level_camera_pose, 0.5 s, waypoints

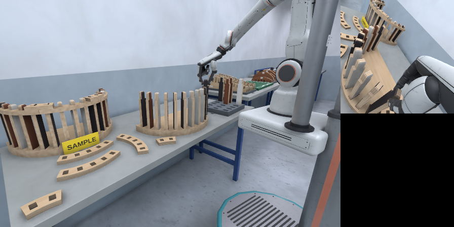R 224 167 1135, -2 100 1, -99 -2 17, 7, tips 22 47 175, 22 86 177, 10 64 89, -14 61 80, -31 59 72. Base. Camera 402, -1 31 95, 100 2 0
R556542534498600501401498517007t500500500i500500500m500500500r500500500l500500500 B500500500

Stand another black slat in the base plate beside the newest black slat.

R556546534497600500401497517000t502524491i504476491m500499501l501500500
